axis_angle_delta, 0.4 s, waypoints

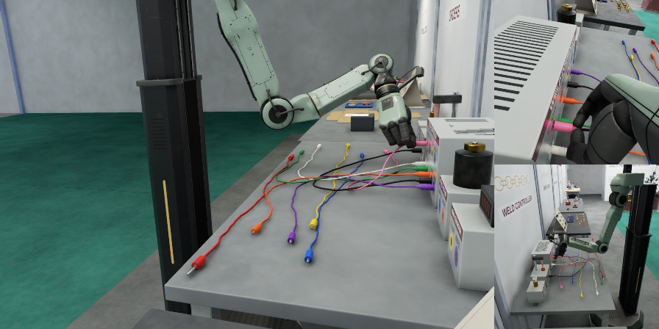R 602 -9 95, 44 2 -90, -27 -95 -16, 0, tips 21 44 129, 25 64 131, 8 54 77, -14 51 68. Base. Camera 411 -1217 364, -23 94 -25, 97 23 -5

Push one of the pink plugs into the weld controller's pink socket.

position: 1.2 0.1 0.2; rotation: 0.05 -0.81 0.59 0.3; thumb: 0.2 0.8 -0.3; index: 0.2 -0.8 -0.4; middle: 0.0 0.0 -0.1; ring: 0.0 0.0 0.0
base: 0.0 0.0 0.0
